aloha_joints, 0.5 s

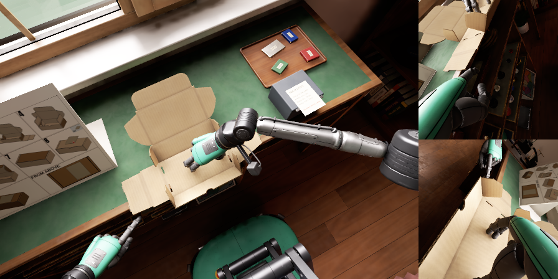R joints 40 30 -62 87 68 -51 -48, 445 -9 797, 12 0 -99, 9 100 1, 80, tips 15 -1 124, 24 94 125, 6 93 125, -10 40 65, -21 40 58. L joints -21 52 -4 99 82 -44 -58, 333 328 742, 0 -1 -100, -66 76 -1, 0, tips 32 -83 88, 27 -144 97, 6 -40 64, -10 -38 59, -21 -38 54. Torso joints 326. Base. Camera 256 43 1476, 34 -12 -93, -45 -89 -5
[-0.358, 0.914, -0.077, 1.725, 1.431, -0.762, -1.015, 0.00, 0.032, -0.083, 0.088, 0.027, -0.144, 0.097, 0.006, -0.040, 0.064, -0.010, -0.038, 0.059, -0.021, -0.038, 0.054, 0.702, 0.515, -1.087, 1.511, 1.194, -0.895, -0.835, 0.83, 0.015, -0.001, 0.124, 0.024, 0.094, 0.125, 0.006, 0.093, 0.125, -0.010, 0.040, 0.065, -0.021, 0.040, 0.058, 0.326, 0.000, 0.000, 0.000]

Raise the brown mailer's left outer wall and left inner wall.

[-0.123, 0.970, -0.164, 1.727, 1.450, -0.976, -1.022, 0.00, 0.032, -0.083, 0.088, 0.027, -0.144, 0.096, 0.006, -0.040, 0.064, -0.010, -0.039, 0.060, -0.021, -0.038, 0.055, 0.692, 0.511, -1.089, 1.485, 1.207, -0.882, -0.865, 0.79, 0.015, 0.001, 0.124, 0.024, 0.092, 0.125, 0.006, 0.093, 0.125, -0.010, 0.040, 0.064, -0.021, 0.039, 0.057, 0.326, 0.000, 0.000, 0.000]
